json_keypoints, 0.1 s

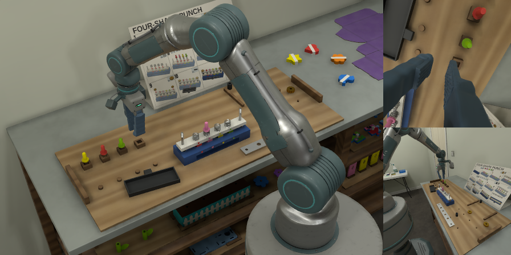R 616 119 124, 1 -1 -100, 99 -17 1, 24. Base. Camera -482 761 1174, 60 -47 -65, -64 -77 -4
{"arm": {"points": [615.5, 120.2, 244.2, 594.7, 122.6, 124.1, 637.7, 115.4, 124.4]}, "base": [0.0, 0.0, 0.000]}

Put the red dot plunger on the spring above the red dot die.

{"arm": {"points": [649.4, 173.4, 234.1, 629.2, 176.8, 113.9, 672.2, 169.6, 114.4]}, "base": [0.1, 0.0, 0.000]}
